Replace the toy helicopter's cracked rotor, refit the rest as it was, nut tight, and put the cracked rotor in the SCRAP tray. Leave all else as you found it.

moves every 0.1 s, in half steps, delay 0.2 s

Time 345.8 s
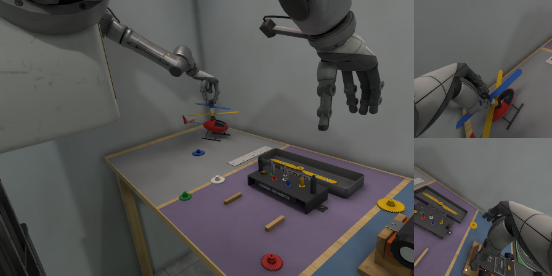C519 R556537367500600500583500555104t509490633i525612635m507613635r489613631e565478271 L498561544500600500413499450013t516467634i525438636m507437635r489454560e402469502

L498498496500470500500t499505500i500493499m500493499r500501503
L498498496500432500500i500491499m500494500r500501506
L500498497501412498500t500503501i500494500r500501506e519536503
L501498498503406500500t500499501r500501506
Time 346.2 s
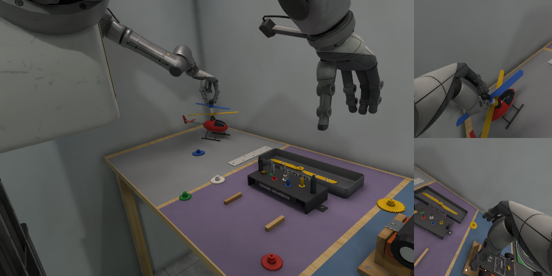C519 R556537367500600500583500555104t509490633i525612635m507613635r489613631e565478271 L497561544499600499415499447017t516468634i525435636m507434635r489454560e402470502

L503498497502406501500t500498500r500501505
L501498496502406501500e570526501
L500498497502406501500r500500502
L500498497500406503500r500500501
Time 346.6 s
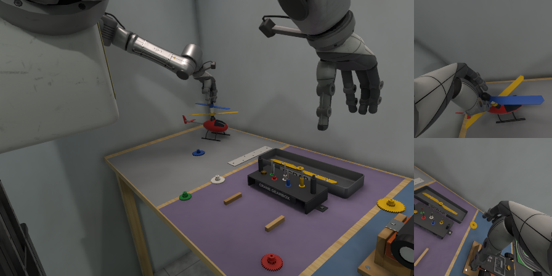C519 R556537367500600500583500555104t509490633i525612635m507613635r489613631e565478271 L497561544501600499472499404026t515470634i525428635m507429635r489456569e407477502

L501496496500406503500e596528488
L499498494500406503500
L501498496500406503500
L500500497500410503500e593528473
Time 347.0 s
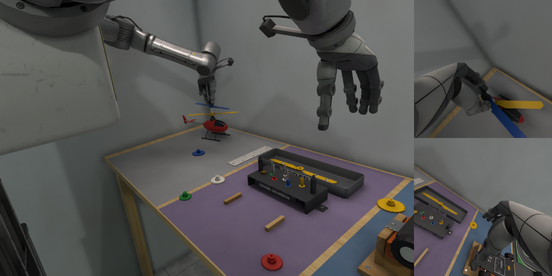C519 R556537367500600500583500555104t509490633i525612635m507613635r489613631e565478271 L497561544501600500541499409025t515470634i525428635m507429635r489456571e423482501

L499498494499438502500
L499496494499474502500
hold
hold
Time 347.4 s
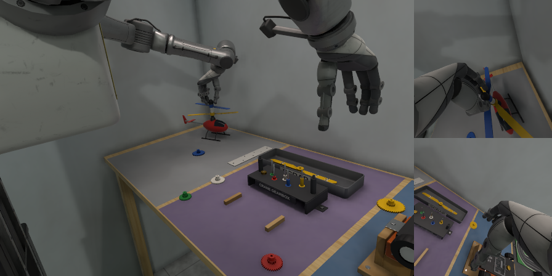C519 R556537367500600500583500555104t509490633i525612635m507613635r489613631e565478271 L498561544501600500586499448025t515470634i525428635m507429635r489456571e439487498

L497498500
L496498502t500499500i500502500m500501500
Lt501496500i500505500m500505500
hold
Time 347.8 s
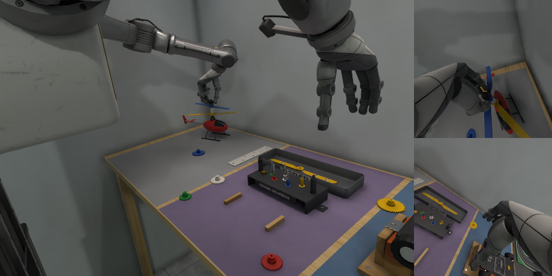C519 R556537367500600500583500555104t509490633i525612635m507613635r489613631e565478271 L497561544500600500587500450025t515470634i525428635m507429635r489456571e440487497

Lt501496500i500505500m500505500
Lt500497500i500505500m500505500
Lt500502500i500505500m500505500
Lm501500500
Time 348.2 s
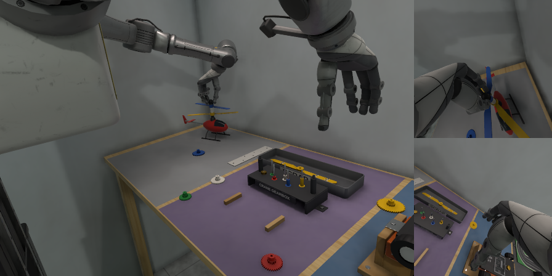C519 R556537367500600500583500555104t509490633i525612635m507613635r489613631e565478271 L497561544500600500587500450017t516466634i525434636m507434635r489456571e439487497

Lt501493499i500502499m500502499r500500499
Lt502484496i499504498m500504498r500500497
Lt501484496i499506497m499506497
L498500499t501489497r500500497
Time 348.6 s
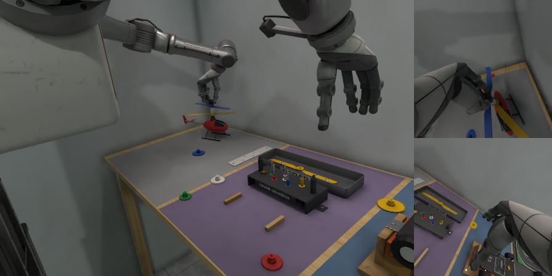C519 R556537367500600500583500555104t509490633i525612635m507613635r489613631e565478271 L497561544500600500587500450014t516466634i525437636m507436635r489456571e439487497

L498502499t500490497r500500497
L497506497500508500500t500489497i499506498r500500497
L498506499500546500500t500488496r500500497
L498504499500586500500t500486496i499507498m500506498r500499497e434478520
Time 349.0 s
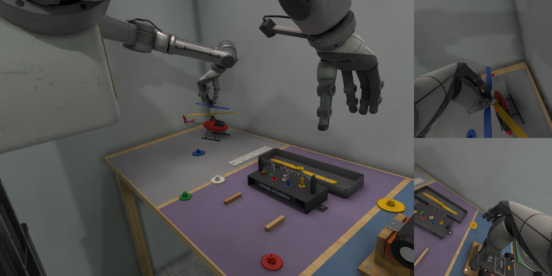C519 R556537367500600500583500555104t509490633i525612635m507613635r489613631e565478271 L497561544500600500586500450012t516465634i525437635m506437635r489456566e440487497

L496504499500606500500t501485495m500507497r500499497
L496504499498612499500t500485495r500499497
L497504497498614499500t500485495e404472512
L497504497498614499500t500485495r500499498
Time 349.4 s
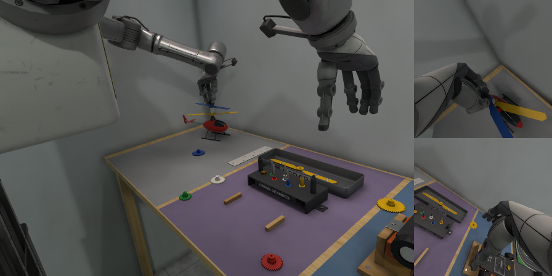C519 R556537367500600500583500555104t509490633i525612635m507613635r489613631e565478271 L497561544499600500541500409011t516465634i526438635m506437634r489455562e427483501

L497504497498612499500t500485495r499498499
L497504497498612499500t500485495e436472499
L497504497498608499500t500485495
L497504497497602497500t500487496m500506498
